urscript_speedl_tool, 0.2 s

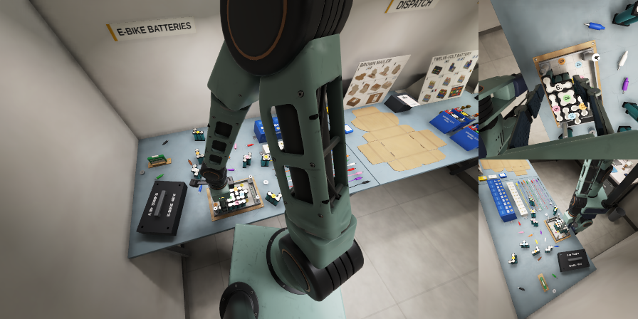R -70 660 239, 0 100 1, -26 -1 96, 66. Base. Camera 752, 0 83 56, 100 0 0

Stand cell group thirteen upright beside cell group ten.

speedl(in_tool([-0.001, -0.004, -0.133, 0.00, 0.00, 0.00]), a=5)
rq_move(134)
set_base([0.000, 0.000, 0.00])
